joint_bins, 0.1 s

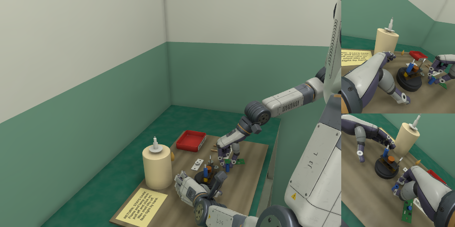R joints -1 38 -42 106 17 -42 34, 400 -139 47, -5 17 -98, 95 32 0, 2, tips 15 35 124, 16 58 125, 7 45 62, -10 43 56, -22 41 50. L joints 16 27 -62 72 2 17 87, 456 -2 49, -1 -87 -50, -97 13 -20, 96, tips 15 24 116, 21 -118 116, 5 -119 118, -12 -119 114, -28 -115 94. Torso joints 868. Base. Camera 181 748 696, 40 -81 -43, -91 -42 -6

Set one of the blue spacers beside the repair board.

124 127 129 126 123 134 129 0 128 128 128 128 128 128 128 128 128 128 128 128 128 128 128 128 128 128 128 128 128 128 255 128 128 128 128 128 128 128 128 128 128 128 128 128 128 128 128 128 128 128
